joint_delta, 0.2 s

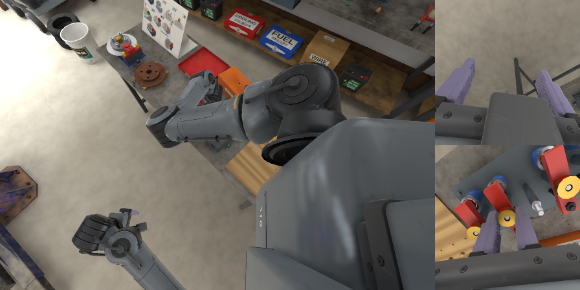R joints 57 2 116 91 65 -33 -34, 222 -539 170, 0 0 -100, 51 -86 0, 25. L joints 18 -7 -37 86 21 -106 17, 463 -7 302, 0 0 -100, 0 -100 0, 94. Torso joints 771. Base. Head -85 68. Camera 165 -57 1019, 3 -37 -93, -100 -9 0

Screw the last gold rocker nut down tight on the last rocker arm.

R545533563506455538733475 L499499500498500503500500 T502
